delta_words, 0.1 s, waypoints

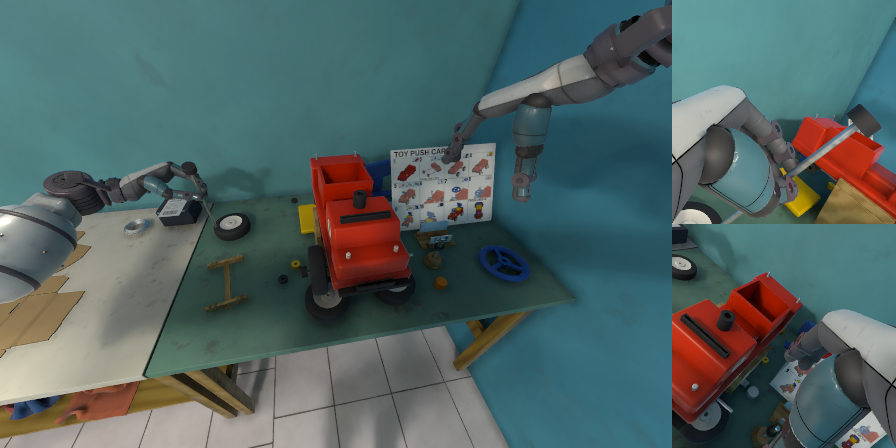R 255 188 353, 0 100 0, -40 1 92, 119, tips 21 -14 152, 30 130 154, 6 130 155. L -390 353 535, 88 47 -7, -22 28 -93, 2, tips 22 -46 153, 34 -68 154, 9 -69 154. Base. Head -9 41. Camera 1412, 0 66 75, 100 0 0

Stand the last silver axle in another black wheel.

R down 1 away 1 tipaway 0 L left 16 up 15 away 47 tipnear 9 ccw 7 tipright 9 close 2t503475490i498513495m499513494 B500500500 E499500
